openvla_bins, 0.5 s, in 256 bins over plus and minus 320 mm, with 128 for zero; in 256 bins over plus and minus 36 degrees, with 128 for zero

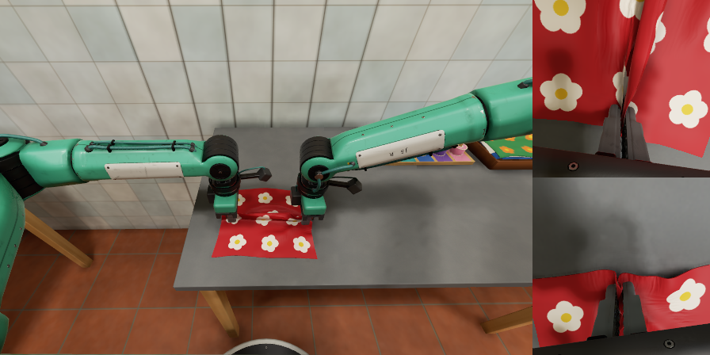R 104 109 595, 1 70 72, 4 72 -70, 6. L -92 104 600, -1 69 72, 3 72 -69, 3. Base. Head 0 46. Camera 516, 0 -70 -72

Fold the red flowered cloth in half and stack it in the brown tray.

128 123 123 128 128 128 2 128 123 123 128 128 128 2 128 128 128 128 128
